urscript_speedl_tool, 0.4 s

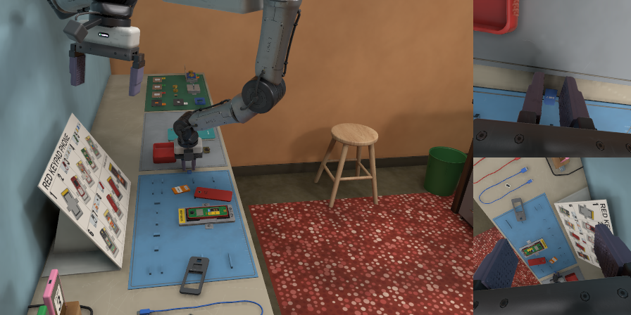R -231 254 746, -14 98 -14, -99 -13 9, 94. L -156 751 1328, -3 98 19, 99 0 14, 22. Base. Camera 771, 1 48 88, 100 -2 0

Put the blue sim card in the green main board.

speedl(in_tool([0.000, 0.000, 0.000, 0.00, 0.00, 0.00]), a=5) # right
rq_move(0) # right
speedl(in_tool([-0.001, 0.000, 0.015, 0.01, 0.01, -0.01]), a=5) # left
rq_move(221) # left
set_base([0.000, 0.000, 0.000])
